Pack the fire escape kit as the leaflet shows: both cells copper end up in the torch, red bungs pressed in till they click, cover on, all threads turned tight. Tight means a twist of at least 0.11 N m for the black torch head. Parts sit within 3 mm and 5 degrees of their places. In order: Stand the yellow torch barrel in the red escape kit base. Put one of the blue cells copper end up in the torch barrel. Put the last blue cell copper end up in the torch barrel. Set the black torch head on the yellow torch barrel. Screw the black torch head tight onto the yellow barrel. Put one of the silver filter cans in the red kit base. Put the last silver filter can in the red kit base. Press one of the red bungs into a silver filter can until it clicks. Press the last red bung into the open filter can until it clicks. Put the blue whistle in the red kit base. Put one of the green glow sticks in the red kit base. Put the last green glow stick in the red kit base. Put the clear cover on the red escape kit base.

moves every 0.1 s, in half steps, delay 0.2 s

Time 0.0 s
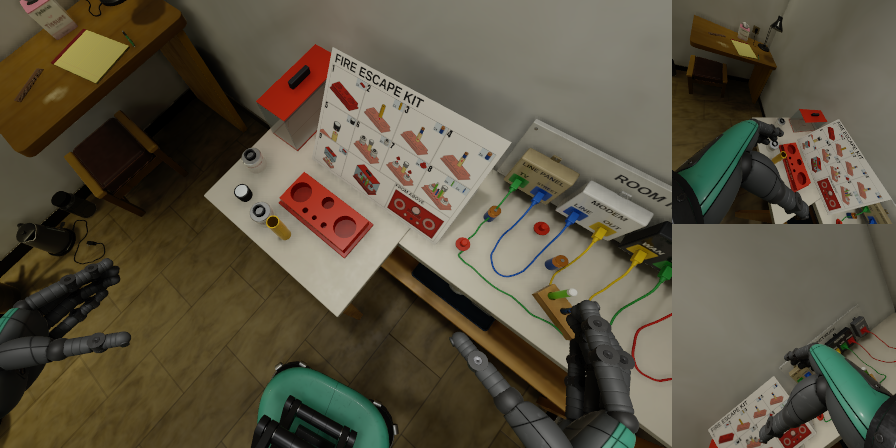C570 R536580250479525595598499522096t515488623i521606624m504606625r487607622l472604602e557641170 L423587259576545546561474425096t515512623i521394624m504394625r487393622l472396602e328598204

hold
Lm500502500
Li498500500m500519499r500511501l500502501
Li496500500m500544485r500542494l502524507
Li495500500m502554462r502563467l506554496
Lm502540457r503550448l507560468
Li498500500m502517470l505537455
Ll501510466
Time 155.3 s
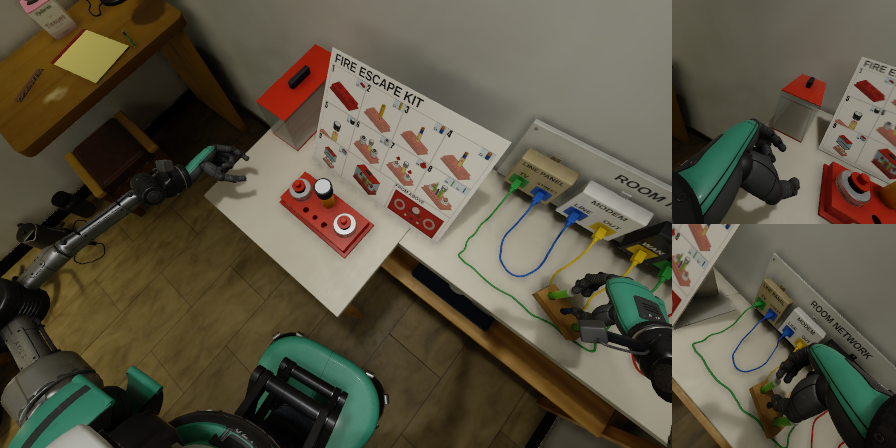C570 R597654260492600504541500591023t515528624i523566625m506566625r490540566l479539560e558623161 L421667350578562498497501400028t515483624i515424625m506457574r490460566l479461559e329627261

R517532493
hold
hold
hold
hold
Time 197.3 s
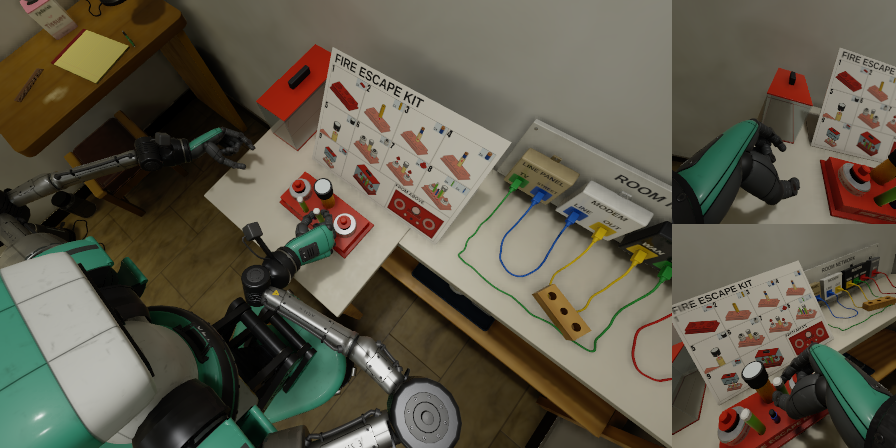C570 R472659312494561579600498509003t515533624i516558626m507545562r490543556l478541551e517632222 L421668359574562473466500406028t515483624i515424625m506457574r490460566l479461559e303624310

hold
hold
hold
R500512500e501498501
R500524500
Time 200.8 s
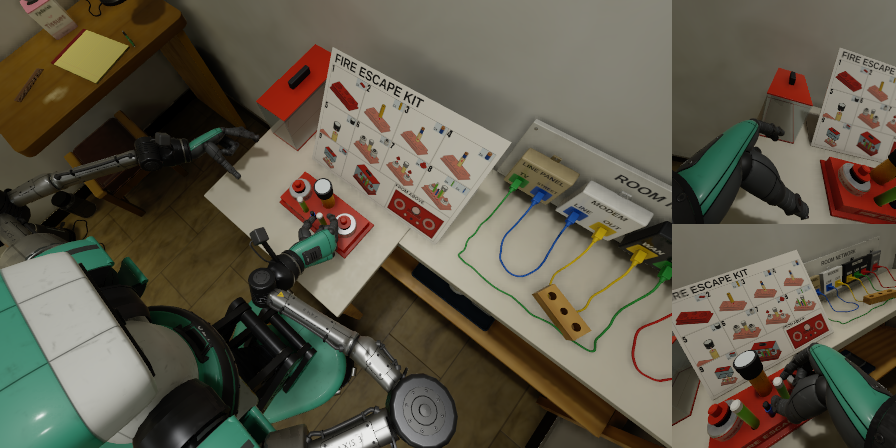C570 R472666312494561579600498509014t515526624i515568626m506544574r490540566l479539559e517636222 L421667359574562474467500406096t515512623i524395625m506395626r490460566l479461559e303624310

R513454482499486501500t500492500i500508500 L528440529497472511500t500487501i500511500m500512500
R520464492499472501500t500492500i500508500 L532430536497466514500i500511500m500512500
R528476503500466500500t500494500 L534426539495464515500i500511500m500512500
R538486508500464500500e512482408 L536428538495464515500t500497498i500511500m500512500
R554494504500464500500e507482397 L535436536497466514500t500492499i500511500m500512500
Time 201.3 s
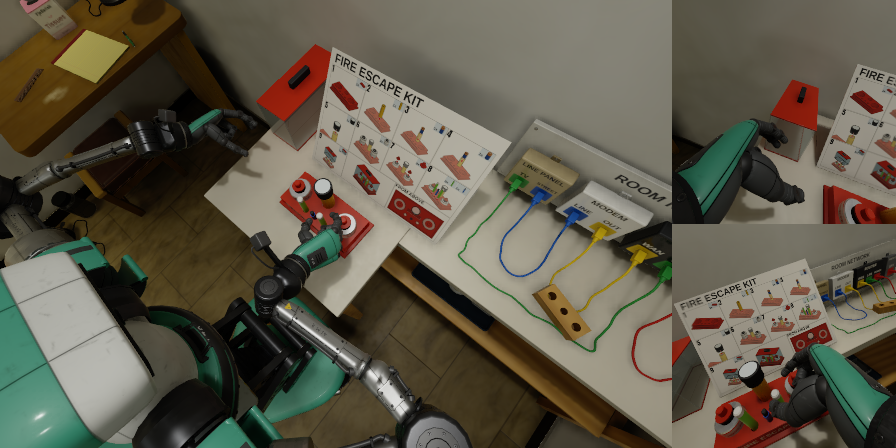C570 R475657309481562576597499525026t515518624i515576626m506544574r490540566l479539559e520631207 L428653368572569490491494401066t515496625i523416626m506415625r490460566l479461559e310625320

R574496496501464501500 L533442538497466514500t500490500i500505500m500505500
R592496487500464503500 L536446538497464517500t500488500i500504500m500504500
R604498481499466501500 L537452536497464517500t500498500i500503500
R608498477500468500500 L536462538495466515500t501491499i500508499m500508499r500500498l500500499e594476546
R607498478503472500500 L533470538495466515500t500497500i500501500m500501500r500500499l500500501
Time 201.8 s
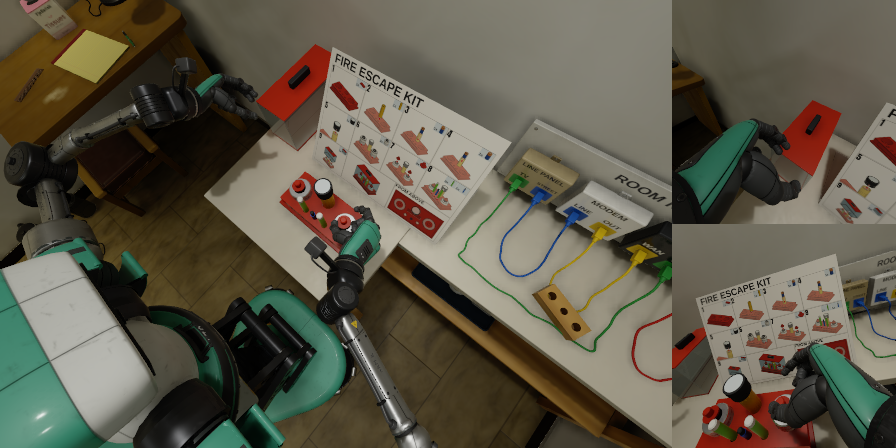C570 R493656308457562565583500555027t515518624i515576626m506544574r490540566l479539559e519627181 L437638379562578509524493403043t515484624i524426626m506426625r490460566l479461559e332623337

R594496482503478500500 L533476538497466514500t500499500l500500501
R577498485501482499500 L536486538495466515500t500499500r500500501
R546498490 L537490539495464515500i500498500
R517500495500496500500 L537496539498464516500t500498500
L536500540498464516500l500500499
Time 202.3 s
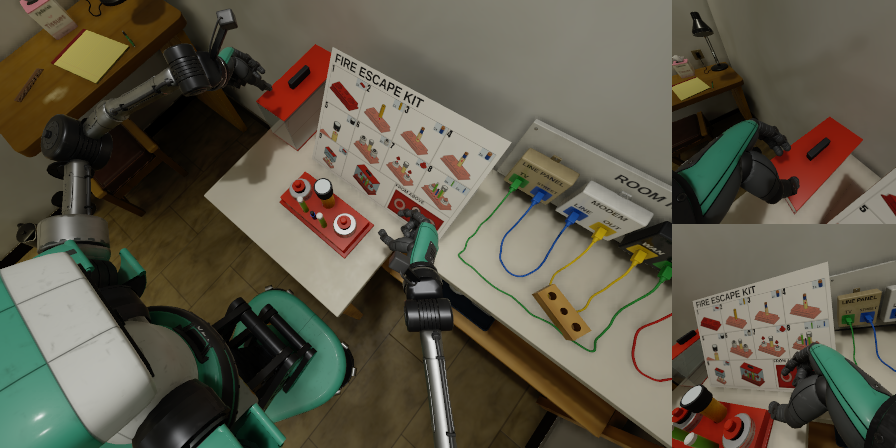C570 R514656303445561556571500570027t515518624i515576626m506544574r490540566l479539559e517625174 L445633390545586522554494416038t515481624i524427626m506427625r490460566l479461560e357617344

L536504540497466514500
L535520536497474511500e582486488
L530536532500482508500
L516528520501490504500
L504512507
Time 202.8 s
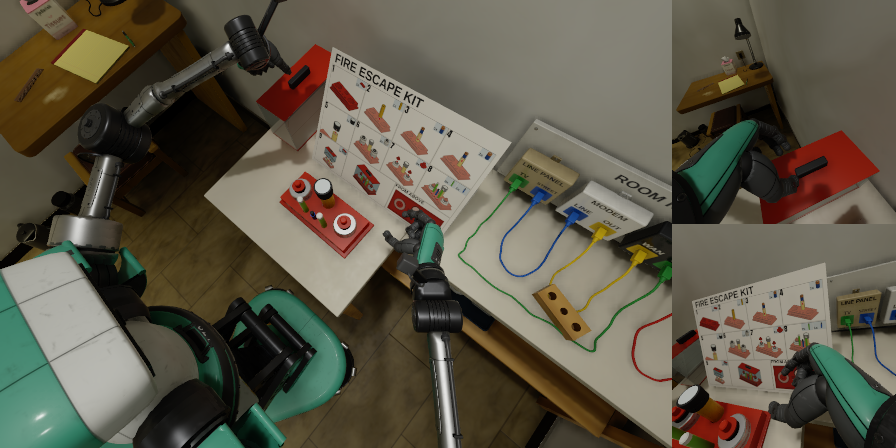C570 R514656303444561556571500571027t515518624i515576626m506544574r490540566l479539559e517626174 L454637400528591530574500433038t515480624i524427626m506427625r490460566l479461559e381613342

hold
hold
hold
hold
hold
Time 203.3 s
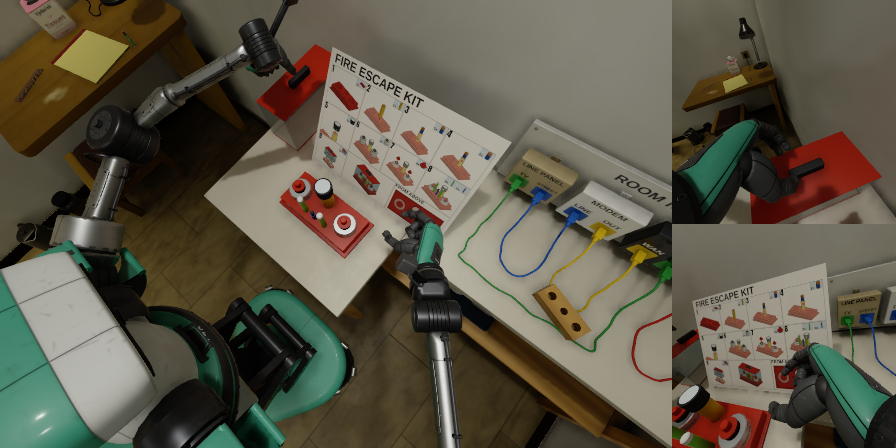C570 R514656303444561556571500571027t515518624i515576626m506544574r490540566l479539559e517626174 L455638401527591531575500434038t515480624i524427626m506427625r490460566l479461559e382614342

R497500500
hold
hold
R500500500
hold
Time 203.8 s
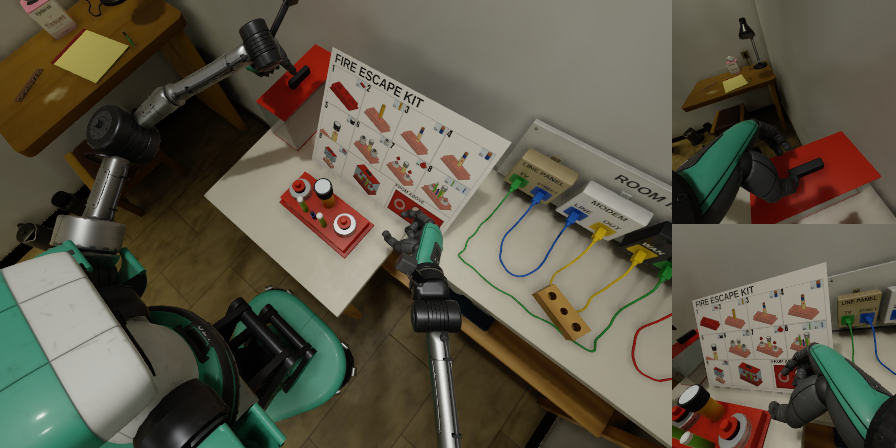C570 R514656303444561556571500571027t515518624i515576626m506544574r490540566l479539559e517626174 L455638401527591531575500434038t515480624i524427626m506427625r490460566l479461559e382614342

L503506503
L510522510
L517538515500502500500t500496500i500506500m500505500
L519544515
L517542515t500496500i500505500m500505500
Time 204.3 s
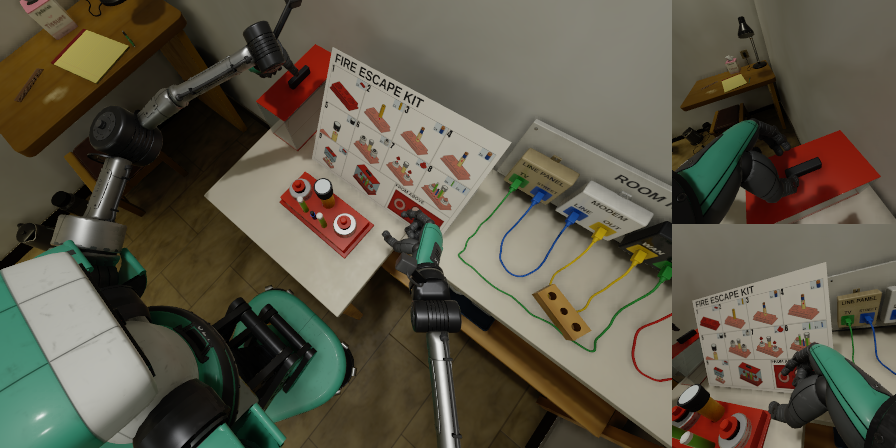C570 R514656303444561556571500571027t515518624i515576626m506544574r490540566l479539559e517626174 L456643403527591531575500434036t515479624i524428626m506428625r490460566l479461559e384616342

L512538513t500499500i500501500m500501500
L510526510t500494499i500504499m500503499r500500499
L504512504t499500500i500501500m500501500r500499500
Lt500496499i500503499m500502499
Lt501489497i499506498m500506498r500500498l500500498
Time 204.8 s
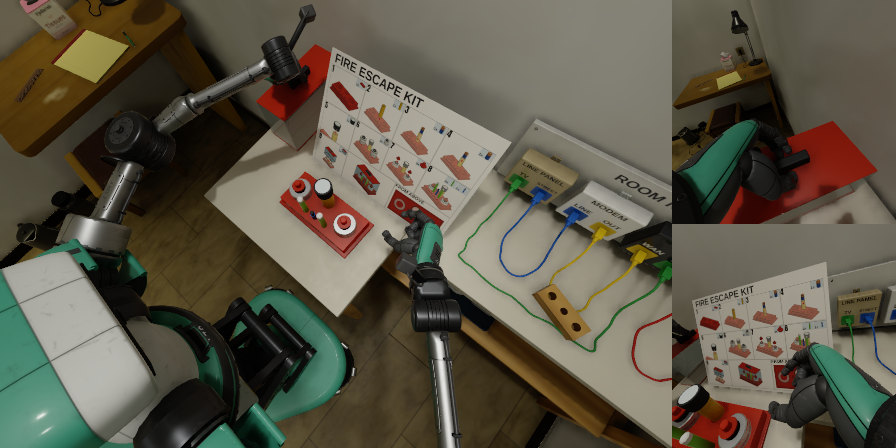C570 R514656303444561556571500571027t515518624i515576626m506544574r490540566l479539559e517626174 L460651406527591530575500433024t515473624i524434625m506434625r490460566l479461559e388619341

Lt500498500i500504500m500504500r500501500l500500501
Lt499500501i500499501r500500501l500500501
Lm500499501r500500501
Lt501490497i499504498m500504498r500499498l501500498
Lt502477492i499512496m500511495r500500497
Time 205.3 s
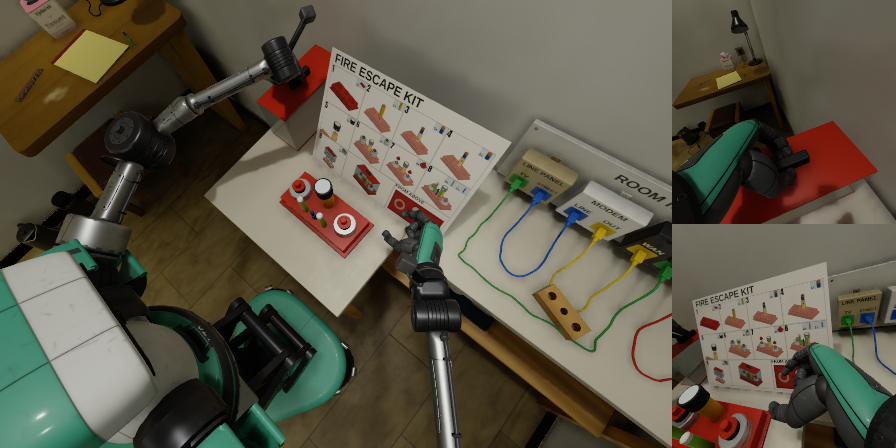C570 R514656303444561556571500571027t515518624i515576626m506544574r490540566l479539559e517626174 L460651406527591530575500434018t515470624i523436625m506437625r490460566l478461560e388619341

L500500500t503476491i499513496m499513495r500500497l501500497
Lr500500497l501500497
Lr500500497
Li498511496r500500497l500500498
Lt503478491m500511495r500500497l500500498
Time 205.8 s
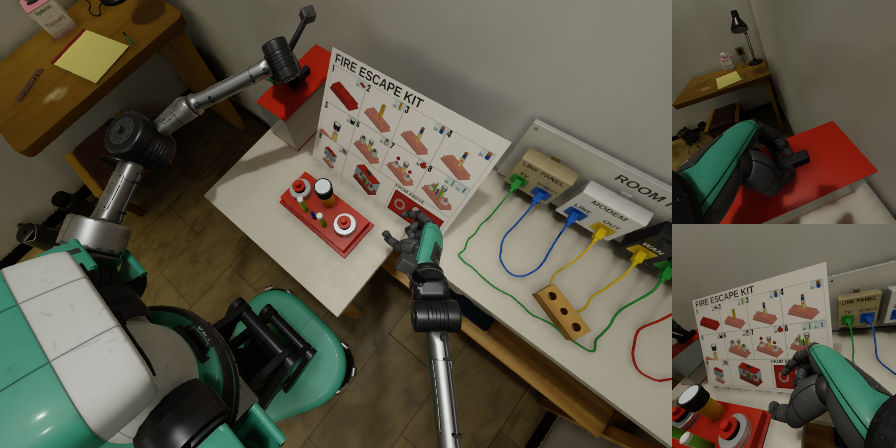C570 R514656303444561556571500571027t515518624i515576626m506544574r490540566l479539559e517626174 L460651406527591531575500433011t515465623i524439624m505439624r491460561l479461556e388619341

hold
Lr499499497l500499498
hold
L499488499
L499464499r500499499l500499499
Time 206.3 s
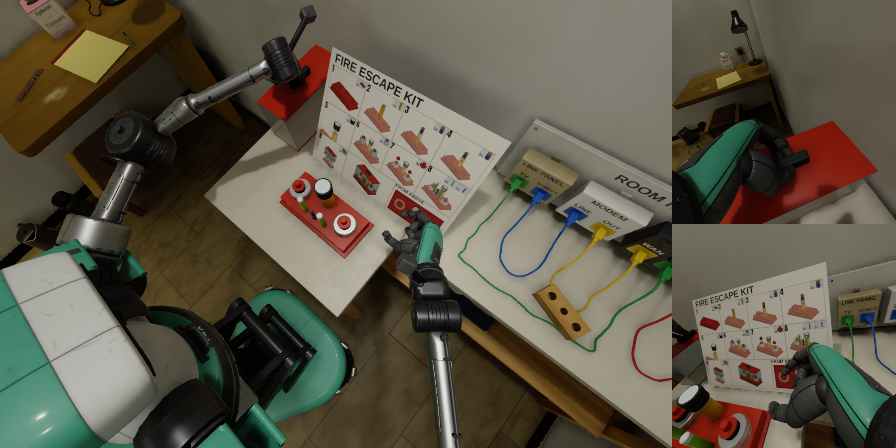C570 R514656303444561556571500571027t515518624i515576626m506544574r490540566l479539559e517626174 L460651406527591530575500433011t515465623i523439624m506439624r490459557l479460552e388619341

L489440491
L467426471e464468506
L447424453500502500500t502478491r500499499l500499499e439470511
L435428443500504500500e425476511
L432434438497506500500e421478507
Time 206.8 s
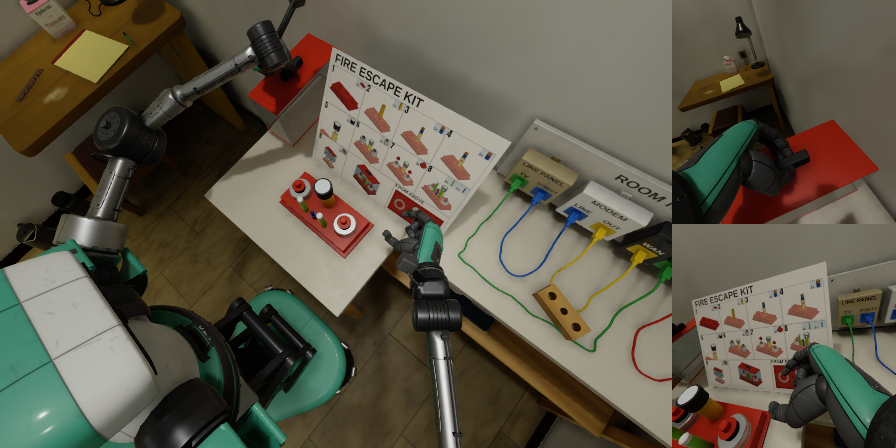C570 R514656303444561556571500571027t515518624i515576626m506544574r490540566l479539559e517626174 L454637401527591531574500433011t515465623i523439624m506439624r490458556l478459551e381614342

L434436433499510501500e421468501
L439436428500514500500e418454490
L441440424500518500500e418450484
L445442419499524501500e417452477
L452444415499530501500e421456473
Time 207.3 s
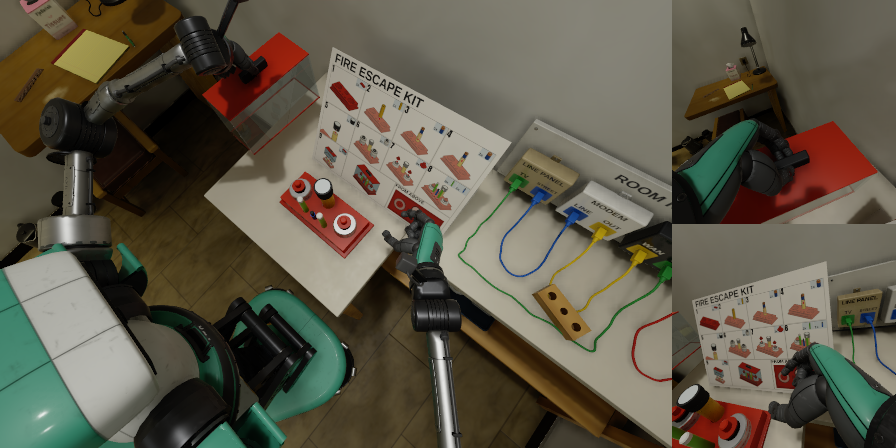C570 R514656303444561556571500571027t515518624i515576626m506544574r490540566l479539559e517626174 L437621383530591528567500426011t515465623i523439624m506439624r490458556l478458551e359605341

L464454416497534500500e437476477
L482462423497536500500e454490483
L499474432499538501500
L511478439500540500500
L518484444500540500500
